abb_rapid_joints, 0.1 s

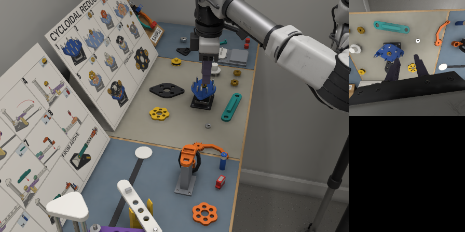R joints -88 101 73 121 71 98 127, 590 167 139, 0 -1 -100, -29 96 0, 37. Torso joints 590. Camera 399 1012 697, 24 -74 -63, -95 -32 2
MoveAbsJ [-88.2,101.0,73.2,121.3,71.4,98.2,126.9], vmax, fine, tool0;
g_MoveTo 36.9;
Set_torso [590.3];

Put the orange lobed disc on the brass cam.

MoveAbsJ [-95.9,101.7,73.9,118.1,71.6,98.2,116.4], vmax, fine, tool0;
g_MoveTo 73.9;
